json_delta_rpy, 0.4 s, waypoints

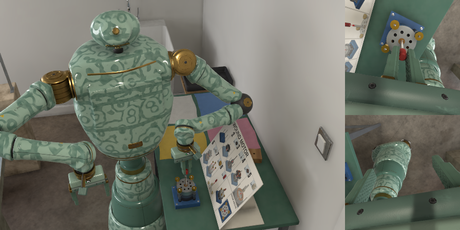R 354 -208 315, 0 1 -100, 1 -100 -1, 98. L 243 183 185, 12 -1 -99, 2 -100 1, 13. Base. Camera 1215 -180 1335, -74 23 -63, 32 95 -2

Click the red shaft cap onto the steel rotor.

{"right": {"position": {"x": -0.1, "y": 0.5, "z": 0.1}}, "left": {"position": {"x": -2.1, "y": -3.0, "z": -1.8}, "rotation": {"roll": -0.1, "pitch": 0.1, "yaw": 0.1}, "grip": 0.07}, "base": {"forward": -0.1, "left": 0.0, "turn_left": 0.0}}
